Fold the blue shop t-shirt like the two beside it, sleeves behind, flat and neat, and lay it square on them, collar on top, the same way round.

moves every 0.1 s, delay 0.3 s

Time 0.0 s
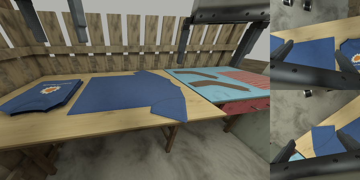C530 R542514307500600500403500524110e579473247 L455501310500600500403500524110e406477268 E514530

hold
E510507
E536525
E568547
E594565
E603571
E590562
E560541
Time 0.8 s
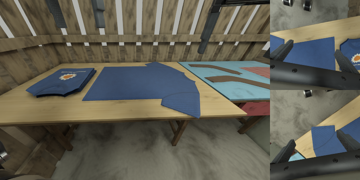C539 R559510297500600500411500545110e582470230 L475498319500600500411500545110e417474289 E527539

hold
hold
hold
hold
hold
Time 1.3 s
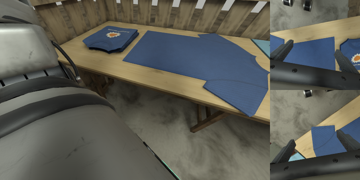C551 R578506276500600500430500571110e578465206 L505493324500600500430500571110e441470314 E546551

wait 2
B499500508
B496500522
L499500500 B493500538
B491500551
R499500501 L499500500 B490499561
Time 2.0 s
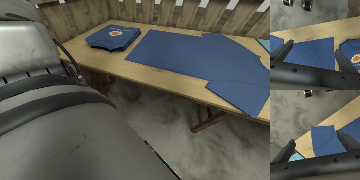C552 R578506276500600500430500572110e577465205 L505493324500600500430500572110e441469315 E546552

L499500500 B489499568
B488499569
B489499566
L500500500 B490499559
B492500548
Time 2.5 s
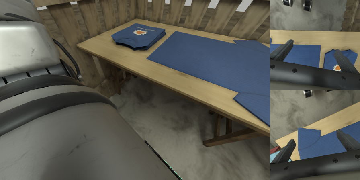C552 R578506276500600500430500572110e578465206 L505493324500600500430500572110e441470315 E546552

B494500534
L501500500 B497500517
R501500499
L502500500
hold
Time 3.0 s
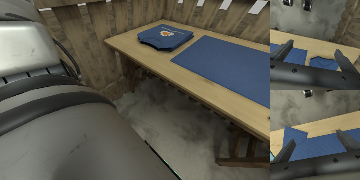C551 R578506276500600500430500572110e578465206 L505493324500600500430500572110e441470315 E546552

R500500500
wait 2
E497500
E479496
E449489
E415481
E388475
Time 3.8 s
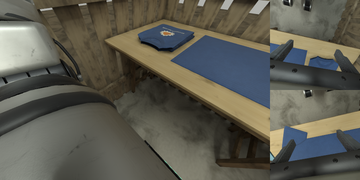C551 R578506276500600500430500572110e578465206 L505493324500600500430500571110e441469315 E546552

E375472
E380473
E401477
E436485
hold
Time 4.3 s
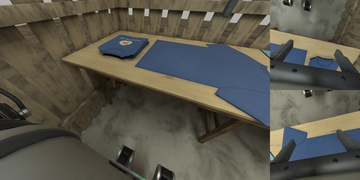C545 R546508308500600500404500528110e580467246 L459495314500600500404500528110e408472275 E517545

hold
hold
hold
hold
hold
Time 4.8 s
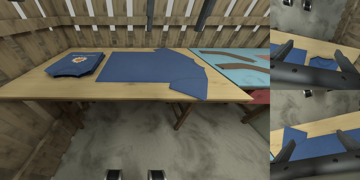C541 R522509317500600500400500500110e572469268 L437497299500600500400500500110e399473246 E500541

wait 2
Re501497500 L500501500e498498500
R500501500e503494501 Le496495500
Re504491501 Le495493499
Re504489501 Le495492499
Re504488501 Le494490499
Re504486502 Le493489499
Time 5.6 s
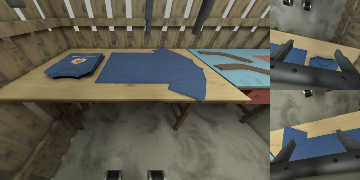C541 R522512317500600500400500500110e573469268 L437500299500600500400500500110e398474246 E500541

Re505484503 Le492488500
Re505483503 Le492487500
Re504483503 Le492486500
Re504483503 Le493486500
Re503483504 Le493486500
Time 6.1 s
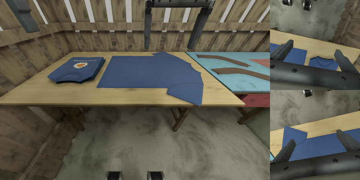C541 R522522317500600500400500500110e575471269 L437509299500600500400500500110e394477246 E500541

Re503483504 Le493486501
Re502483504 Le494486501
Re502483504 Le494486501
Re502485504 Le495488501
Re501488503 Le496490501
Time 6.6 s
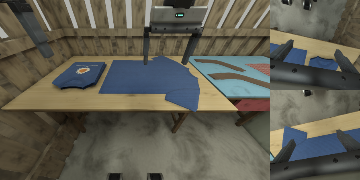C541 R522533317500600500400500500110e577473271 L437520299500600500400500500110e390481246 E500541

R500499500e501490503 Le497491501
Re500491502 L500499500e498492501
Le498495501
L500499500
hold
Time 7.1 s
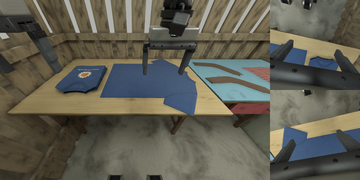C541 R522541317500600500400500500110e578474273 L437529299500600500400500500110e388483247 E500541

hold
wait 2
L498499501500499500500
L495499502501497499500
L492498503501494498500
L488497504502492497500e494504491
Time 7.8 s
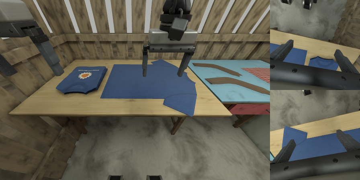C541 R522541317500600500400500500110e577474273 L437529299500600500400500500110e388483247 E500541

L484497505502489496500e492506488
L480498506503486494500e489510487
L476499506503484493500e487514486
L473500506502483492500e487516485
L471502507502481491500e487518485
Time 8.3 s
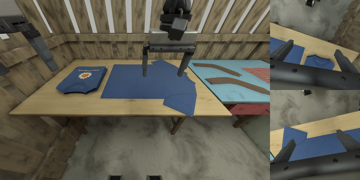C541 R522541317500600500400500500110e577474273 L430528301506600503401506485110e384487242 E500541

L469504507502480490500e486522486
L467507506501479489500e485526487
L468512506500478488500e486529488
L469517508498478487500e487531491
L472522509497479485500e488534495
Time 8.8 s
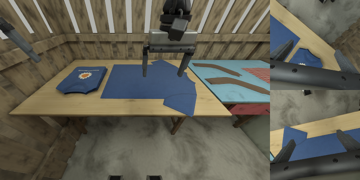C541 R522542317500600500400500500110e577474273 L415529305520597512415524453110e376499234 E500541

L476526510496480485500
L482530512495481485500
L489534515493482485500e493540509
L497537518491484485500e496536514
L505539520489487487500e498537520
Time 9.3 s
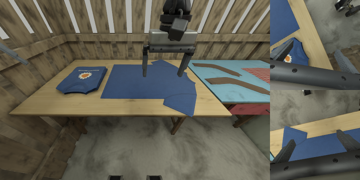C541 R522542317500600500400500500110e578474273 L400541309540590519449539423110e369519232 E500541

L513540522488490488500e502536526
L521537525488492490500e505529529
L528535526488494493500e508524533
L534532526488495495500e512523538
L538528526488497498500e515516541
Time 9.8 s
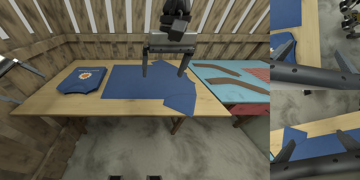C541 R522542317500600500400500500110e578474273 L402562320558580515481532407110e370539244 E500541

L541525525488498501500e517508541
L541520524489499504500e519502541
L540516522491500507500e521498540
L537513520492500510500e522493536
L534510518494499512500e523488535
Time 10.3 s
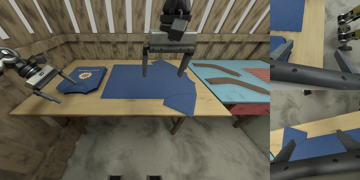C541 R522542317500600500400500500110e577474273 L422577334561580501488510401110e378545266 E500541

L529507517496499513500e523483532
L524504517497499514500e524481529
L519500516499498515500e523480525
L515498515501498515500e521480520
L511496515502498514500e521480518
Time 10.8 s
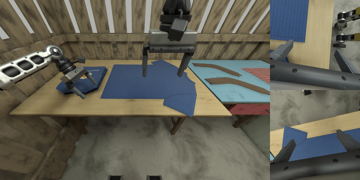C541 R522542317500600500400500500110e577474273 L440583345543590490488495401110e391538285 E500541

L508495514502497514500e521480515
L505494513503497513500e518478511
L502493512503498511500e516483509
L501491510503498510500e514486507
L500493508503497509500e511485504
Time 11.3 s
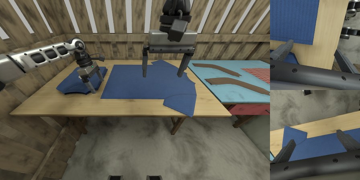C541 R522542317500600500400500500110e577475273 L447581353517598493495494400110e403527294 E500541

L500495507503498507500
L499495505502499504500
L499497503501499502500
L500499501501500501500
hold
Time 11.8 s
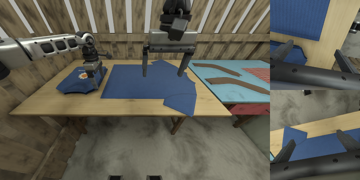C541 R522542317500600500400500500110e577474273 L447577358501600499499499400110e408521297 E500541

L500500500
hold
R500500500500500500460 L499500500500500500460
R503503501500503500460 L500501500500500500460
R507507502500506500460e507505503 L500502500500500500460
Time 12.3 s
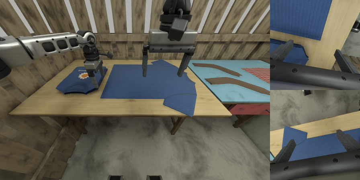C541 R522542317500600500400500500110e577474273 L447577358500600500499500400110e409521297 E500541

R509510502500508500480e512509506 L500503500500500500478
R510511503500509500500e514512507 L500504500
R511512503500510500500e513512506 L500505500
R512513503500511500500e512509503 L500505500
R513513503500512500500e512509503 L500504500
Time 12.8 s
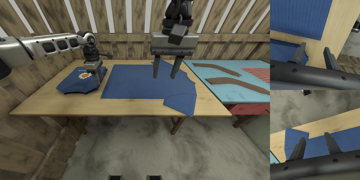C541 R525545318500600500400500509050e582478275 L447578358500600500499500400048e408521297 E500541

R514514503500513500500e513512504 L500505500
R515516504500513500500e515515504 L500506500
R515517504500514500500e515515504 L500505500
R516517504500515500500e513512502 L500505500
R516517505500515500500e512512501 L500506500
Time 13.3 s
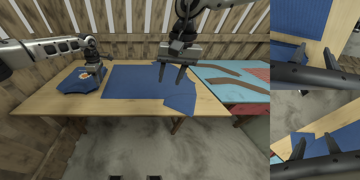C541 R532552320500600500405500531050e589484277 L447580358500600500499500400048e408523297 E500541

R517518505500515499500e514516502 L500506500
R518519505500516499500e515518503 L500506500
R518519504500516500500e515518502 L500506500
R518519504500516500500e516519500 L500507500
R518519505500517500500e515520500 L499507500
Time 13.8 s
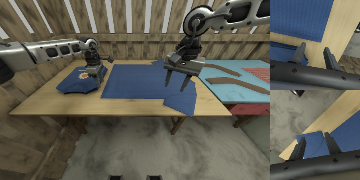C541 R540562322500600500418500557050e596492279 L447583358500600500499500400048e408524297 E500541

R518519505500517500500e512516499 L499506500
R518519505501516500500e511515498 L500506500
R517518505501516500500e512517498 L500506500
R517518504500516500500e511516498 L500506500
R517518504500515500500e509515498 L500506500
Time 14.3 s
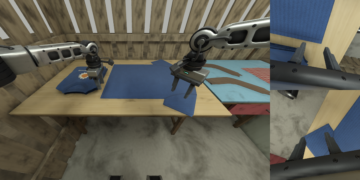C541 R549571325500600500437500578050e603500279 L447586358500600500499500400048e408525297 E500541

R516518504500515500500e509516498 L500506500
R516516505500515500500e508515498 L500505500
R515516504500514500500e506511498 L500505500
R514515504500513500500e504507498 L500505500
R513514504500512500500e505510498 L500505500
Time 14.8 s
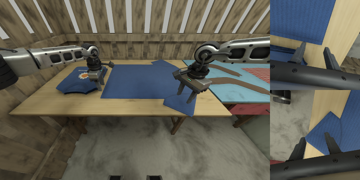C541 R559582327500600500465500594050e609510277 L447590358500600500499500400048e408527297 E500541

R513513503500511500500e506512497 L500505500
R512512502500510499500e505511498 L500504500
R510511503500510499500 L500504500
R509510503500509500500 L500503500
R509509502500507500500 L500503500
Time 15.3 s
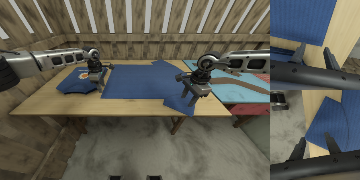C541 R567590329500600500488500599050e612516276 L447593358500600500499500400048e408528298 E500541

R506505501501504500500
hold
R499500500500500500500 L499500500
hold
R500500500
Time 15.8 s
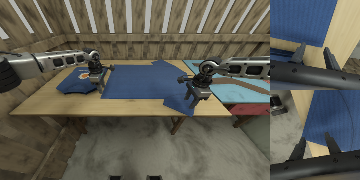C541 R571594330500600500500500600050e613518275 L447594358500600500499500400048e408529298 E500541

R500502500 L500502500
R500505500 L500505500
R500506501 L500506501499499500500
R500506501 L500506501
R500506501 L501506500500500500500
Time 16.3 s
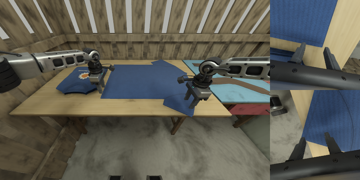C541 R571595330500600500500500600050e613518276 L446595358500600500499500400048e408529298 E500541

R500505500 L501506500
R500505500 L500506500
R500506500 L500505500
R500506501 L500505500
R500505501 L500506500
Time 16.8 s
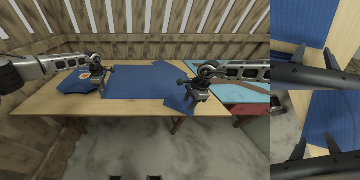C541 R571598331500600500500500600050e612519277 L447598358500600500500500400048e409531298 E500541

R500505500 L500506500
R500505500 L500506500
R500506500 L500505500
R500506500 L500506500
R500506500 L500506500
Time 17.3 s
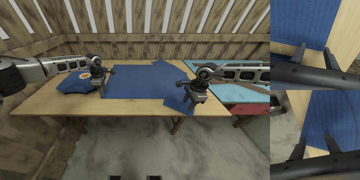C541 R571601331500600500500500600050e612521277 L447601358500600500500500400048e410532298 E500541

R500505500 L500505500
R500505500 L500505500
R500506500 L500506500
R500506500 L500506500
R500506500 L500506500
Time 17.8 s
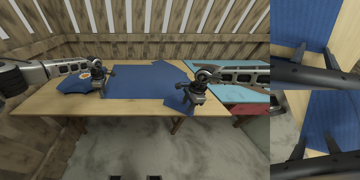C541 R571604331500600500500500600050e612522278 L447604358500600500500500400048e410534298 E500541

R500506500 L500506500
R500500500 L500500500
hold
hold
hold
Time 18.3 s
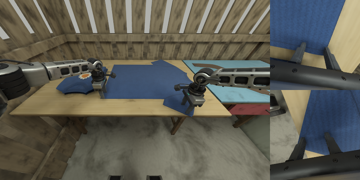C541 R571606331500600500500500600050e611523279 L447606359500600500500500400048e410535299 E500541

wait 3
R501501500 L500502500
R501502500 L500503500
R500502500 L500504500
R500502500
L500504500
